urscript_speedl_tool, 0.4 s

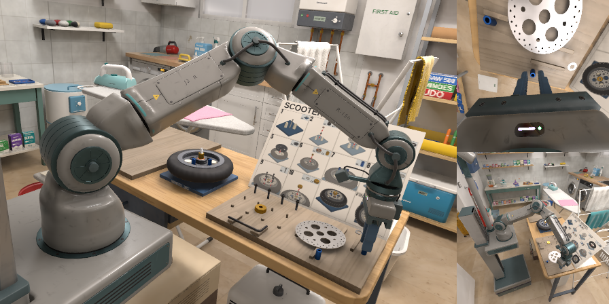R 359 433 658, -1 100 0, 28 0 96, 22. Base. Camera 482, 4 35 94, 99 -10 0

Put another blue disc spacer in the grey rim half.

speedl(in_tool([0.000, 0.000, 0.020, 0.00, 0.00, 0.00]), a=5)
rq_move(205)
set_base([0.000, 0.000, 0.000])
